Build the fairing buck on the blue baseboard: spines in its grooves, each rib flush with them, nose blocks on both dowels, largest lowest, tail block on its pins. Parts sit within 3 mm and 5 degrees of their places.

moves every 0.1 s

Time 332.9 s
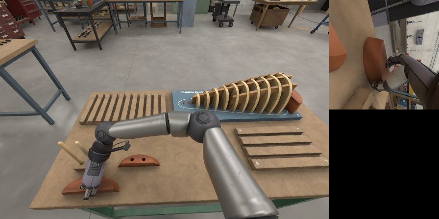C546 R436625281451587494507497400046t512508604i520567605m505567605r492534552e525572303

Rr500500498
hold
Rt501519498r500500498
hold
R500494500
R500484500r500501498
R500473499
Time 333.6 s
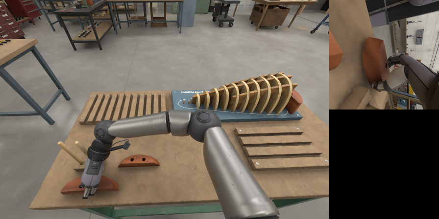C547 R436623282451587494507497400046t512508605i520567605m505567605r492534548e525571303

R500466499
R500458499
R500448499r500501499
R500440499
R500435499
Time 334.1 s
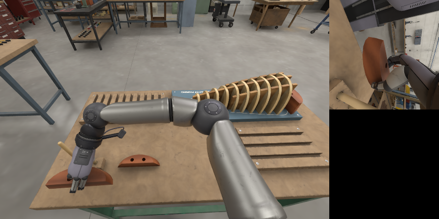C547 R436602282451587494507497400046t512508605i520567605m505567605r492536547e526561303

R500434499
R500433499e498473492
R503438502500501501500
R509446508500504501500
R520460518500508500500
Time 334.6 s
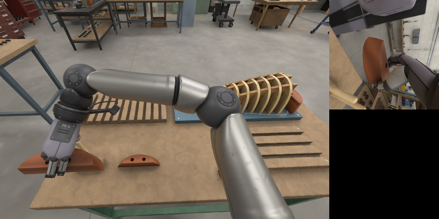C546 R438576283450586495505497400046t512508605i520567605m505567605r492536547e527549300

R532474527499513500500
R541487535500517500500
R546494540500520500500
R548498542500520500500
R548498542500521500500
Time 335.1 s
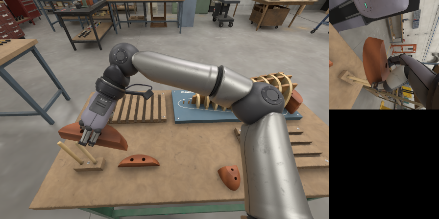C547 R455571300450586508479497402046t512508605i520567605m505567605r492536547e546546299

R548499542500520499500
R549498542500520499500
R548498543500520499500e541506488
R548498543500521500500e537507488
R548499543500521500500
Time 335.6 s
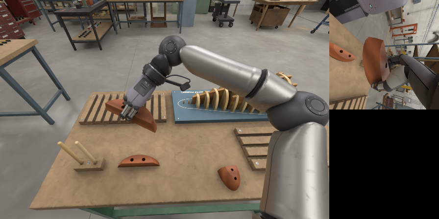C547 R476571319455587522450497413046t512508605i520567605m505567605r492536547e565548294

R548498542500521500500
R547498542500520499500
R547498542500520499500
R547498543501520499500
R547498543501521499500
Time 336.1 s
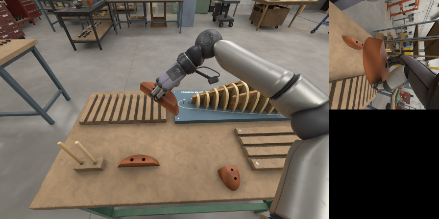C547 R498571338464587535426497432046t512508605i520567605m505567605r492536547e576550289

R547498542500521499500
R547498542500521500500
R547498543500520500500
R546497543501520500500e502504500
R546498543501520499500
